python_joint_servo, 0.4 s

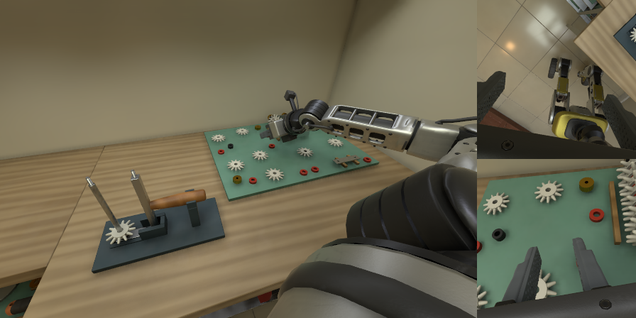R joints 115 107 -121 107 -121 37 29, 437 -559 943, 76 -19 -62, -25 -97 -1, 37. L joints -21 147 56 75 140 -115 36, 365 233 1301, 0 0 -100, 0 -100 0, 110. Torso joints 382. Base. Head -46 37. Camera 101 -63 1270, 56 -57 -60, -72 -70 0
right.servo_j([2.001, 1.862, -2.105, 1.869, -2.104, 0.646, 0.504])
right.gripper.move(0.037)
left.servo_j([-0.361, 2.561, 0.980, 1.310, 2.448, -2.007, 0.626])
left.gripper.move(0.110)
torso.move(0.382)
base.move(0.000, 0.000, 0.000)
head.move(-0.798, 0.640)

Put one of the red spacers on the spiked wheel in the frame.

right.servo_j([1.959, 1.854, -2.110, 1.752, -1.985, 0.552, 0.362])
